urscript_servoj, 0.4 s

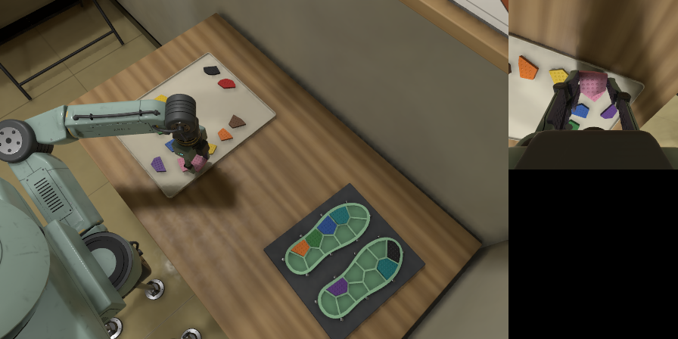R joints -93 108 73 127 -115 -93 32, 544 149 69, -1 1 -100, -93 -36 0, 46. Torso joints 568. Base. Camera 393 -278 962, 27 30 -91, 75 -66 0
servoj([-1.6235, 1.8855, 1.2703, 2.2221, -1.9988, -1.6183, 0.5511])
rq_move(158)
set_torso([0.568])
set_base([0.000, 0.000, 0.0000])

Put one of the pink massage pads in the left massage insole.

servoj([-1.2582, 1.8953, 1.3003, 2.1748, -1.9918, -1.6002, 0.3675])
rq_move(178)
set_torso([0.569])
